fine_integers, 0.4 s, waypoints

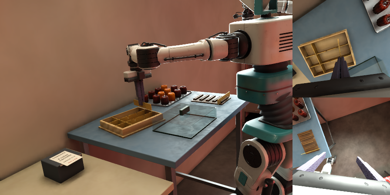R 447 -288 256, 0 0 -100, 0 -100 0, 128. L 410 463 98, -5 -2 -100, 7 -100 1, 1. Base. Camera -806 1012 508, 87 -41 -28, -45 -89 -10
44689,-28785,25610,-31398,16,3,12800,41008,46292,9839,31228,1158,-864,131,0,0,0

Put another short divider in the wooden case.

44690,-28791,25613,-31405,17,5,12800,41037,52601,8339,31174,3668,-919,32,-17,8,2
